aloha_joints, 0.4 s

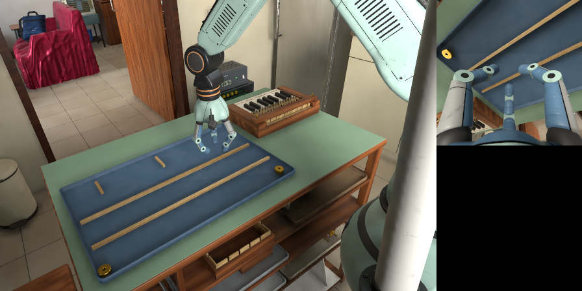R joints -18 31 103 -4 42 -7, 458 149 939, -3 -3 -100, 88 48 -4, 39, tips 0 -28 147, 24 14 146, -24 14 147. Torso joints 305. Base. Camera -159 542 1415, 70 -46 -55, -57 -82 -5
[-0.318, 0.548, 1.800, -0.076, 0.740, -0.124, 0.28, 0.000, -0.028, 0.147, 0.024, 0.014, 0.146, -0.024, 0.014, 0.147, 0.305, 0.000, 0.000, 0.000]

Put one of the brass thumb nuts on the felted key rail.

[-0.552, 0.577, 1.760, -0.086, 0.749, -0.073, 0.28, 0.000, -0.029, 0.147, 0.024, 0.014, 0.146, -0.024, 0.014, 0.147, 0.305, 0.000, 0.000, 0.000]
